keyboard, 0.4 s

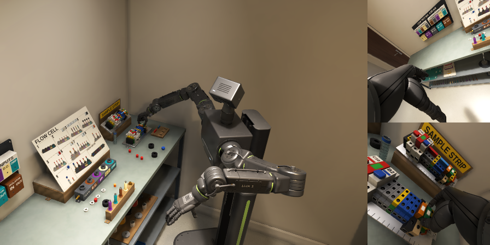R -204 1127 1907, -2 100 -1, -93 -2 36, 12, tips 11 22 104, 12 57 105, 6 37 53, -8 35 47, -18 34 43. L 63 843 795, 0 100 0, 98 0 21, 81, tips 13 10 103, 18 -89 104, 3 -90 105, -11 -90 102, -24 -88 86. Base. Camera 1193, 4 49 87, 100 -8 0

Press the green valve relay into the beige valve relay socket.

R> d1 f4 x12 L> d1
